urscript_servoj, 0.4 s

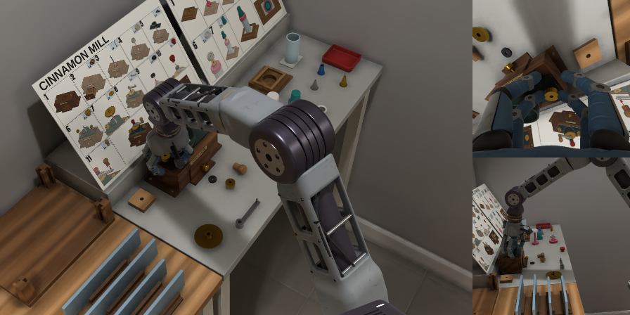R joints 14 27 93 -5 48 -70, 910 -170 93, 18 -12 -98, 52 86 -1, 30, tips 18 -23 147, 18 24 147, -18 17 146, -18 -18 146. Torso joints 314. Camera 252 534 1194, 36 -55 -75, -83 -55 1
servoj([0.2487, 0.4716, 1.6292, -0.0916, 0.8421, -1.2227])
rq_move(193)
set_thumb([0.018, -0.023, 0.147])
set_index([0.018, 0.024, 0.147])
set_middle([-0.018, 0.017, 0.146])
set_ring([-0.018, -0.018, 0.146])
set_torso([0.314])

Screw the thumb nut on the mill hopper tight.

servoj([0.1922, 0.5307, 1.5312, -0.2133, 0.9741, -0.4779])
set_middle([-0.018, 0.002, 0.139])
set_ring([-0.018, -0.003, 0.141])
